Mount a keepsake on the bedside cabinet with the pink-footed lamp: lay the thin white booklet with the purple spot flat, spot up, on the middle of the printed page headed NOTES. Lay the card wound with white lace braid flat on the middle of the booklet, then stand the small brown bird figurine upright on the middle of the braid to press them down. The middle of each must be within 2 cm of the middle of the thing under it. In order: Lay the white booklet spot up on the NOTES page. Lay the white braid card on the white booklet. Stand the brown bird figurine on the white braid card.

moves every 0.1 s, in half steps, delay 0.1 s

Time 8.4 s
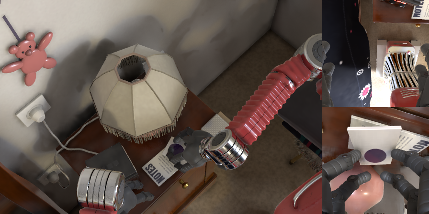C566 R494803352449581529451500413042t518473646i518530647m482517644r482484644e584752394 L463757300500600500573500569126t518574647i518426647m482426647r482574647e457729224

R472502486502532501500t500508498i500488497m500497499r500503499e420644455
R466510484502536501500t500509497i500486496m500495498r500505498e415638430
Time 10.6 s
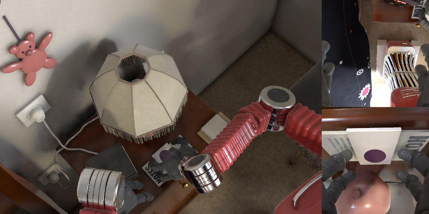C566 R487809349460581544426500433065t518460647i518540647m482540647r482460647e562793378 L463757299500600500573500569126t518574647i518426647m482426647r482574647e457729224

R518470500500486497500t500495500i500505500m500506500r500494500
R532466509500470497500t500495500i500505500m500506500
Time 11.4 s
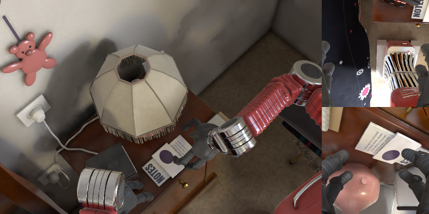C566 R503800356448585514480504402076t518454647i518546647m482546647r482455647e588787396 L463757299500600500573500569126t518574647i518426647m482426647r482574647e457729224

R545492534498444493500
R545492536500444494500
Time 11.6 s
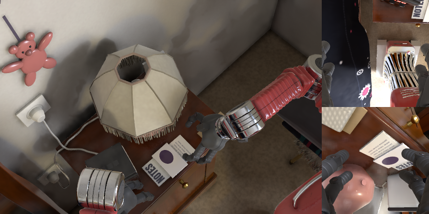C566 R508800359449586503501503400076t518454647i518546647m482546647r482455647e597788399 L463757299500600500573500569126t518574647i518426647m482426647r482574647e457729224

R544496538501444493500
R543498539501444493500
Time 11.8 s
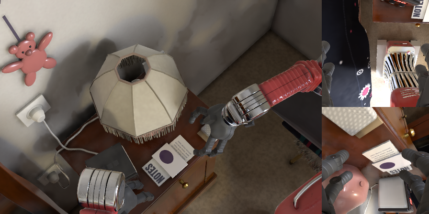C566 R512800363451587492521503402076t518454647i518546647m482546647r482455647e604788401 L463757299500600500573500569126t518574647i518426647m482426647r482574647e457729224

R543500542499442492500
R538500541501444493500
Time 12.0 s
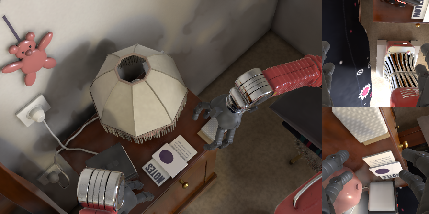C566 R517800367457588482542502409076t518454647i518546647m482546647r482455647e609789402 L463757299500600500573500569126t518574647i518426647m482426647r482574647e457729224

R534502540500450494500
R528504532500460494500
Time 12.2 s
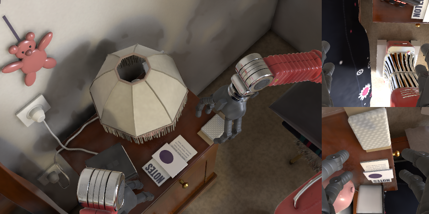C566 R521800371463589474558501419076t518454647i518546647m482546647r482455647e612789403 L463757299500600500573500569126t518574647i518426647m482426647r482574647e457729224

R520502523501470496500
R511498512501484498500
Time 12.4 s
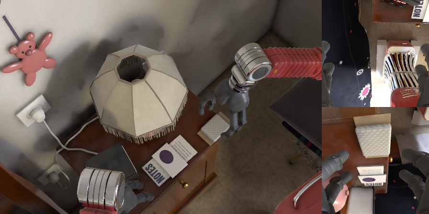C566 R523801374467590470567500426076t518454647i518546647m482546647r482455647e613789403 L463757299500600500573500569126t518574647i518426647m482426647r482574647e457729224

hold
R501498498
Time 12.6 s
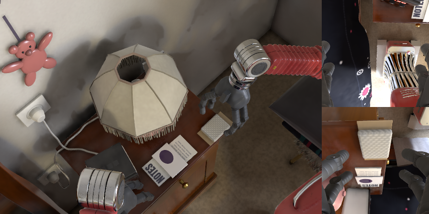C566 R524801374468590469569500428076t518454647i518546647m482546647r482455647e613789403 L463757299500600500573500569126t518574647i518426647m482426647r482574647e457729224

hold
hold
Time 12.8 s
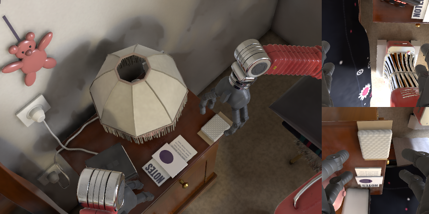C566 R524801374468590469569500427076t518454647i518546647m482546647r482455647e613789403 L463757299500600500573500569126t518574647i518426647m482426647r482574647e457729224

hold
R494510492
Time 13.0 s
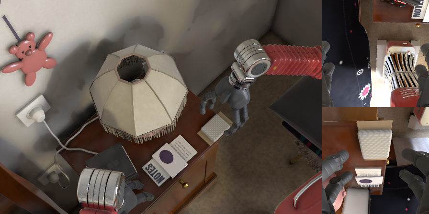C566 R524801374468590469569500427076t518454647i518546647m482546647r482455647e613789403 L463757299500600500573500569126t518574647i518426647m482426647r482574647e457729224

R486522483
R484532481
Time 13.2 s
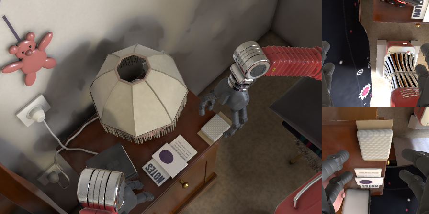C566 R522804373468590470569500427076t518454647i518546647m482546647r482455647e612790402 L463757299500600500573500569126t518574647i518426647m482426647r482574647e457729224

R487534484
R492530491
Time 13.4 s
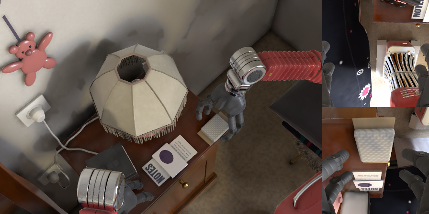C566 R521808371468590470569500427076t518454647i518546647m482546647r482455647e611792402 L463757299500600500573500569126t518574647i518426647m482426647r482574647e457729224

R495520496
R498510499
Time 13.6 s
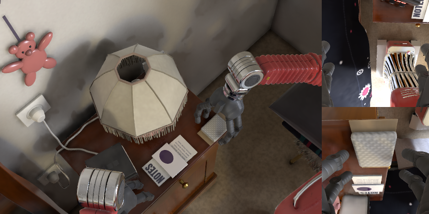C566 R520810371468590470569500427076t518454647i518546647m482546647r482455647e612794401 L463757299500600500573500569126t518574647i518426647m482426647r482574647e457729224

hold
hold
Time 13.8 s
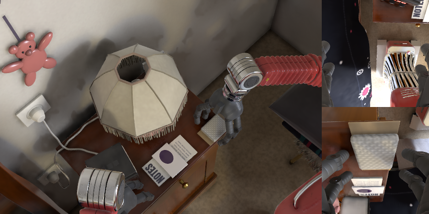C566 R520811371468590470569500427076t518454647i518546647m482546647r482455647e612794401 L463757299500600500573500569126t518574647i518426647m482426647r482574647e457729224

hold
Rt500503500i500497500m500497500r500504500
